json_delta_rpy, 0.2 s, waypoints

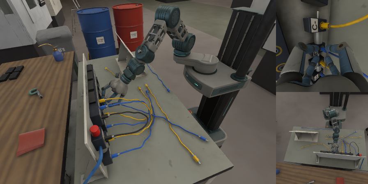R 738 63 102, 73 5 -68, -53 67 -52, 35, tips 0 -26 157, 28 0 157, 0 27 157, -26 0 157. Base. Camera 693 653 632, -18 -74 -65, -96 28 -6

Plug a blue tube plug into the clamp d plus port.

{"arm": {"position": {"x": -9.0, "y": -0.3, "z": 11.9}, "thumb": {"thumb_x": 0.0, "thumb_y": -1.0, "thumb_z": 0.0}, "index": {"index_x": -0.3, "index_y": 0.0, "index_z": 0.3}, "middle": {"middle_x": 0.0, "middle_y": -0.7, "middle_z": 1.0}, "ring": {"ring_x": -0.8, "ring_y": 0.0, "ring_z": 0.7}}, "base": {"forward": 0.1, "left": 0.0, "turn_left": 0.0}}
